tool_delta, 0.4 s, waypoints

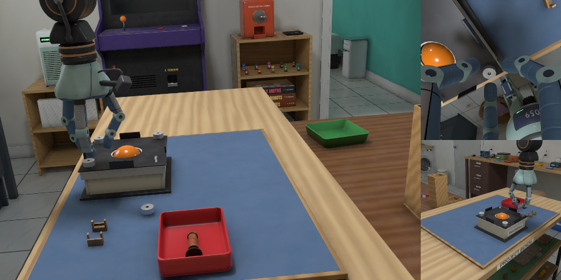R -226 272 742, 1 100 0, -86 0 -52, 32, tips 0 -24 146, 21 12 146, -21 12 146. Base. Camera 388, -2 35 94, 100 6 0

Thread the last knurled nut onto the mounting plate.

R526489499500500451501t500500500i500500500m499501500 B500500500
